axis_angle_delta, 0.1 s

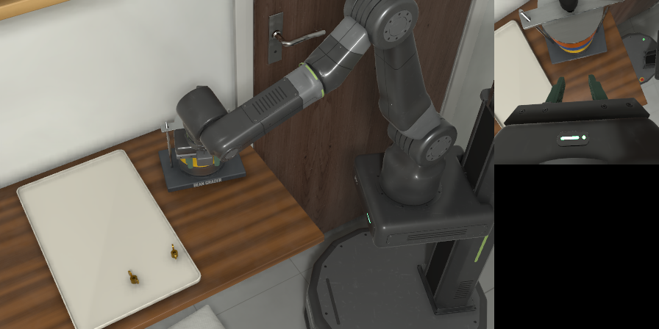R 572 66 147, 1 -35 -94, -100 -1 -1, 46. Base. Camera 596 1022 1140, -8 -68 -73, -99 13 -1

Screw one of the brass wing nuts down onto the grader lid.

position: 2.2 3.7 -2.4; rotation: 0.26 -0.04 -0.96 22.6
base: 0.0 0.0 0.0
